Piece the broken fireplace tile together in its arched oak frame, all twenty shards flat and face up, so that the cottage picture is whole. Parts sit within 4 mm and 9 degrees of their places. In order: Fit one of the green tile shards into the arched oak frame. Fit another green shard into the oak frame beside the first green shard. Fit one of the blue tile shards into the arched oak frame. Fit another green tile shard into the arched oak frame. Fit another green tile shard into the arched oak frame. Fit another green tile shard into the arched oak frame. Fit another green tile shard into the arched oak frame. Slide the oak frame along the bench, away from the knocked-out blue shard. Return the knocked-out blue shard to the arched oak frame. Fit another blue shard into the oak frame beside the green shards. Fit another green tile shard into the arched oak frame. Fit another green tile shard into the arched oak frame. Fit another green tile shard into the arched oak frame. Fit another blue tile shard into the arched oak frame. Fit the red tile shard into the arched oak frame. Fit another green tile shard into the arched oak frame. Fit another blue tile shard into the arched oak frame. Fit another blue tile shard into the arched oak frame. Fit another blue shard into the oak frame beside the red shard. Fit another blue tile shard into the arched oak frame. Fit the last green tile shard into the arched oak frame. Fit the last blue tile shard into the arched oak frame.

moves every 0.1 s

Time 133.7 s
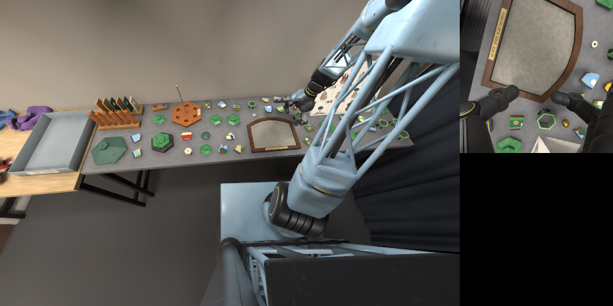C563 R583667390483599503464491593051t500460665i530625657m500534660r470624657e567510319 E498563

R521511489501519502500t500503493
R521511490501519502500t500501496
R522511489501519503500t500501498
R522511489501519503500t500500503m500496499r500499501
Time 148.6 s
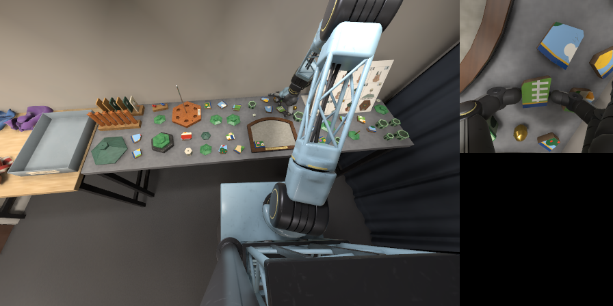C563 R586697436494599516462483591046t500464658i530624657m500533660r470625657e568538357 E498563

hold
R500501500t500502500m500496500
Rt500505500m500493500
Rt500509500m500490500
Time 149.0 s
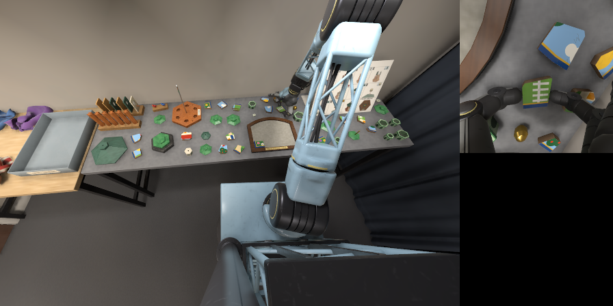C563 R586697435494599516462483591041t500466658i530624657m500530660r470625657e568538357 E498563

Rm500498500
Rt500502499i500499501m500497498r500499501
Rt500502498i500494505m500494496r500495504
R500500501i500493506r500492507
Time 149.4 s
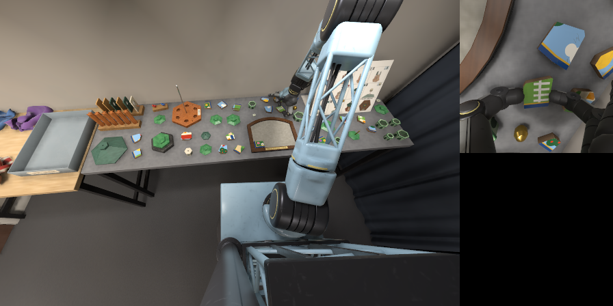C563 R586697436494599516462483591039t500468658i530623658m500530660r470623658e568538357 E498563

R500497500i500492506m500494498r500493506
R500493500i500492506r500492506
R500490500i500492506r500493505
R500487500t500503499i500492505
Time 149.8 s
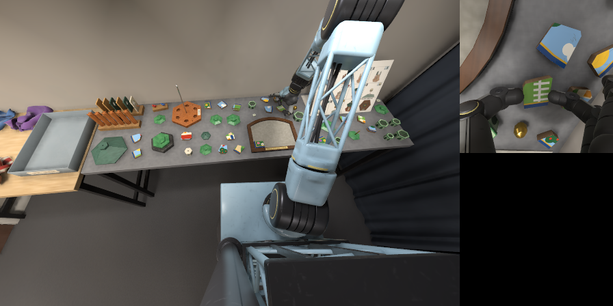C563 R586695436494598516462483591038t500468658i530613666m500529660r470613667e567537356 E498563

R500486500i500492505m500495498r500494504
R500488500i500492505r500494504
Ri500493504
hold
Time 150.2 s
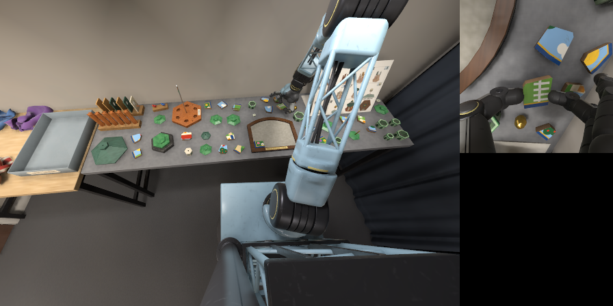C563 R586690436494598516461483591037t500468658i530604672m500529660r470607670e566534353 E498563

R500500500i500496502r500498501
hold
R500498500
R500496500r500498501
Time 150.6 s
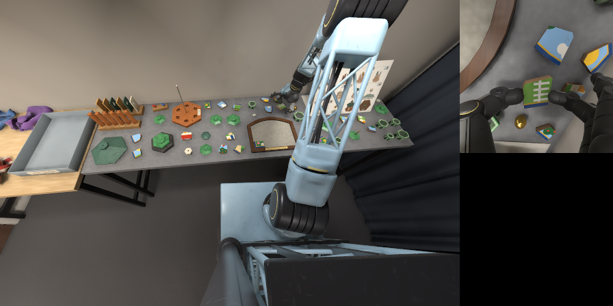C563 R586690436494599516462483591037t500468658i530600674m500529660r470605672e566534353 E498563

R500492500
R500489499
R499490498500498500500r500497501
R498495497500493500500
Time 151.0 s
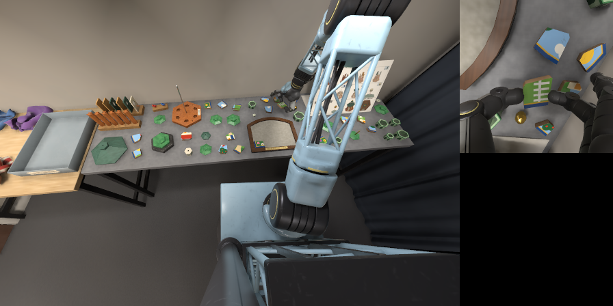C563 R586687435494599516461483590037t500468658i530600674m500529660r470603673e566532351 E498563

R493499491500483500500
R486501481500470501500
R479500472501460501500
R475500466501455501500
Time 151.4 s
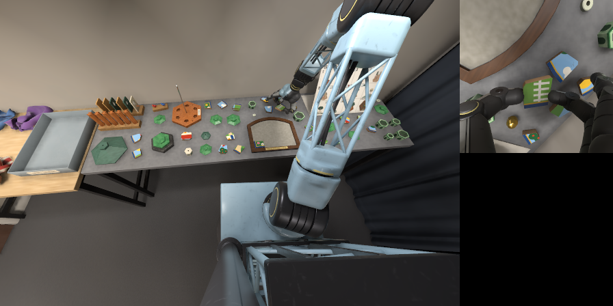C563 R580687428488598513430482569037t500468658i530600674m500529660r470601673e573530347 E498563

R472501465501453501500
R471501464501453501500
R471501463500453502500e513496489
R471501463500453502500
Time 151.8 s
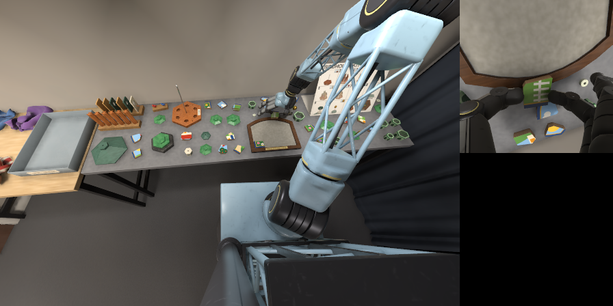C563 R569687413482598504402481511037t500468658i530600674m500529660r470601673e580527341 E498563

R471501463499453502500
R471501463499453501500
R471501464499453501500
R470502464499453502500
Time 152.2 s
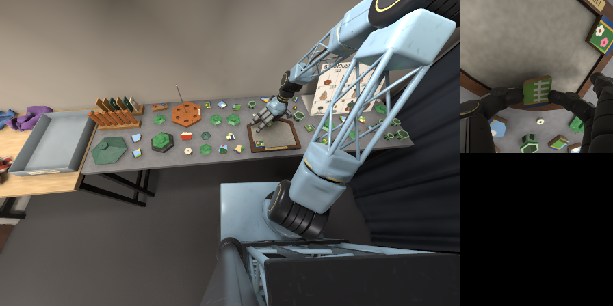C563 R557688398483598491417481447037t500468658i530600674m500529660r470601673e582526339 E498563

R470502463499453502500
R470501463499453501500
R471501465499454501500e486496502
R474501469499456501500e485497503
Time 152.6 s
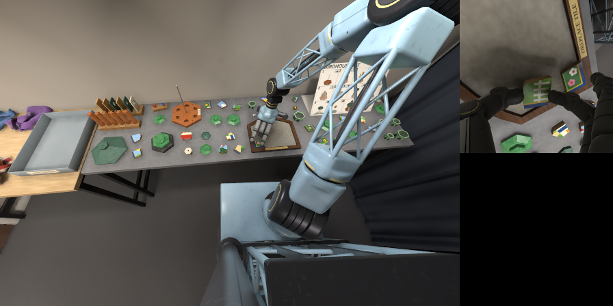C563 R545689383491598481469479407037t500468658i530600674m500529660r470601673e579525338 E498563

R480501476499464501500e489499503
R488500485499477500500
R494499494499489500500
R498499498499496500500
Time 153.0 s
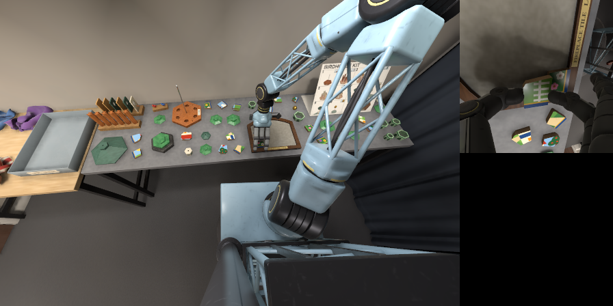C563 R540689376498598478505478403037t500468658i530600674m500529660r470601673e575524339 E498563

hold
R500500500
hold
R501502500
R502504499
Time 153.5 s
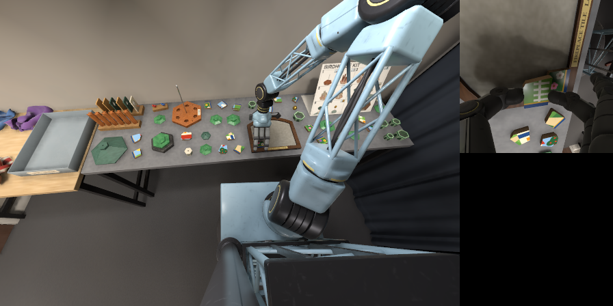C563 R539689376498597478506478403037t500468658i530600674m500529660r470601673e575524339 E498563

R501506499
R501507499
R500506499
R500504500501499500500
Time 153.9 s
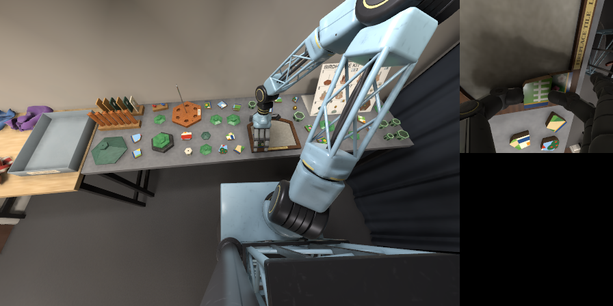C563 R540692375498597478506478403037t500468658i530600674m500529660r470601673e576526341 E498563

R500503500
R500504500
hold
R499502499
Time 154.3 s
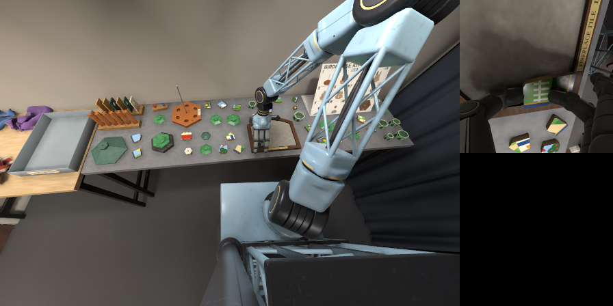C563 R540694375498598478507478403037t500468658i530600674m500529660r470601673e576527342 E498563

hold
hold
hold
Rt500502499m500497499
Rt500500499m500499500
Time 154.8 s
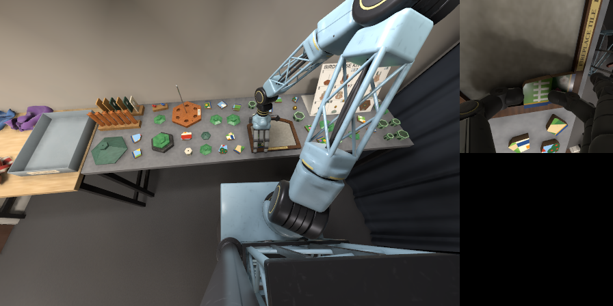C563 R540694375499598478507479403038t500468658i530600674m500529660r470601673e575527342 E498563

Rt500499500m500501500
Rt500499500
Rt500499500m500502500
Rt500498500m500502500
Rt500498500m500503500
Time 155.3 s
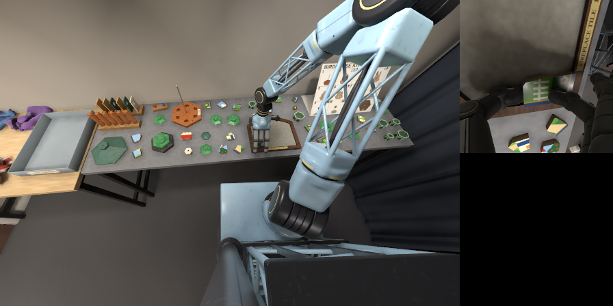C563 R540694375499598478507479403040t500467657i530600674m500530660r470601673e575527342 E498563

Rm500503500
Rm500502500
Ri500512493r500512493
R500498500i500516490r500515490
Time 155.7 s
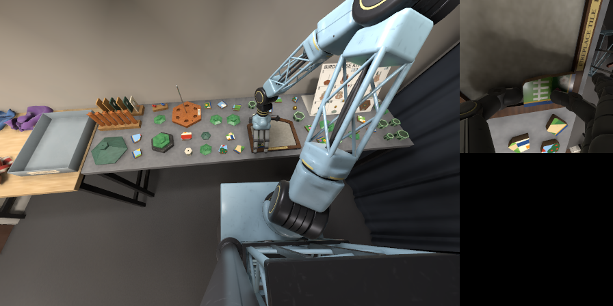C563 R540694375498598478507479403044t500465657i530606671m500533660r470607670e575527342 E498563

R500496500i500516490r500516490
R500491500i500513491r500512491
R500486500i500509493r500509493
R498484500500502500500t500499500i500506495m500501500
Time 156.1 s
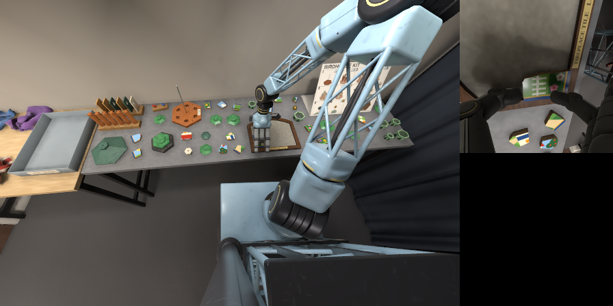C563 R540689375498598479507479403044t500465657i530622660m500533660r470620661e575525340 E498563

R494485499500504500500r500503497
R482487497500508500500i500503497r500505496
R466489494500514500500
R449489492500518500500
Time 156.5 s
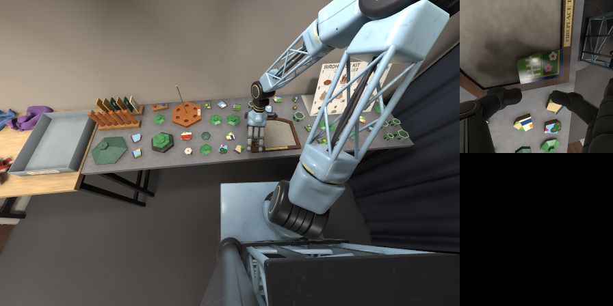C563 R530684373495598479492479403046t500465657i530622659m500533660r470622659e572521336 E498563

R436489491501520499500i500503497
R429490489501521499500i500504496
R427491489501522499500
R429492489500521500500
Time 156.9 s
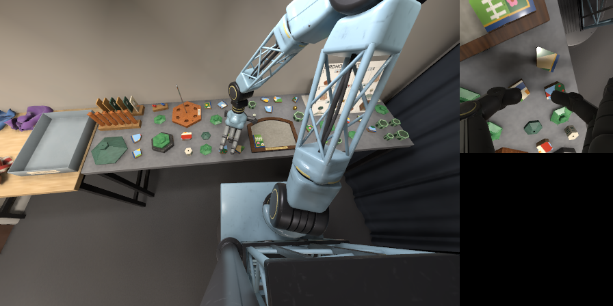C563 R501680369492598483462481409046t500465657i530622660m500533660r470623658e556518335 E498563

R431494490500520500500e459498497
R434495490500520500500e459499496
R436496490501519500500e461500496
R439496491501518500500e466502499
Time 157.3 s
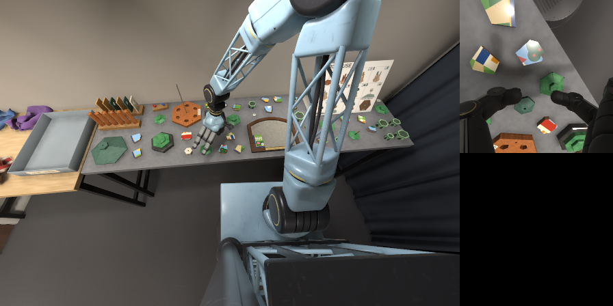C563 R474678365488598486439482423046t500465657i530622660m500533660r470623658e539517333 E498563

R440498491501517500500
R441499491500517500500
R440500490500516500500e465507500
R438500491500513500500e470512507
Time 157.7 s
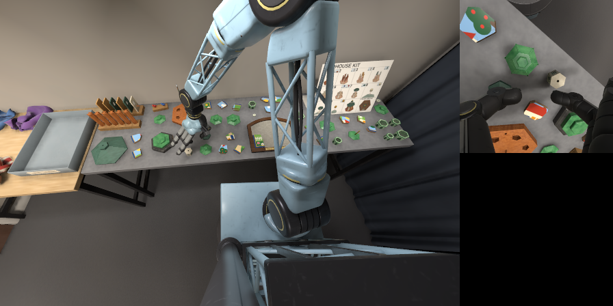C563 R449678361487598489422483440046t500465657i530622660m500533660r470623658e524519333 E498563

R434502490501510500500e469516510
R431503490e462518508
R428504489500502501500e455520504
R427505489e453522502
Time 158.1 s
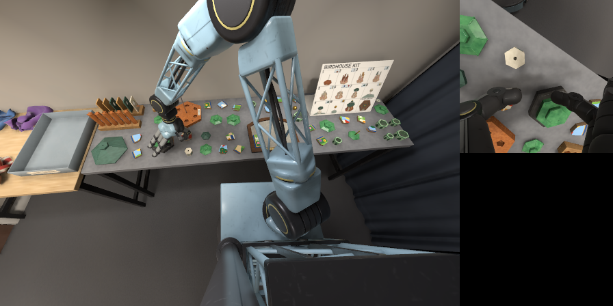C563 R421679357486599490418483446046t500465657i530622660m500533660r470623658e508527336 E498563

R427507489e452525501
R427508489e452528500
R427509489e452530498
R428510489e452533496
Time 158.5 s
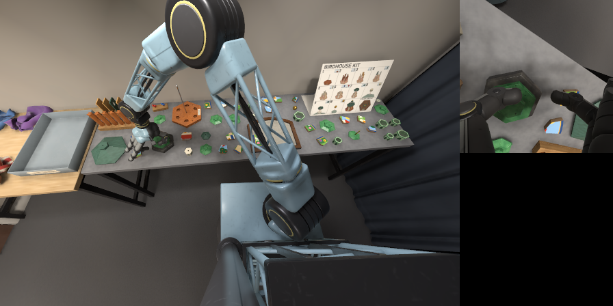C563 R391682352486598490418483446046t500465657i530622660m500533660r470623658e488538336 E498563

R430511490e453535495
R437512491e458534494
R450512493e466530495
R469512496501500501500e478521497
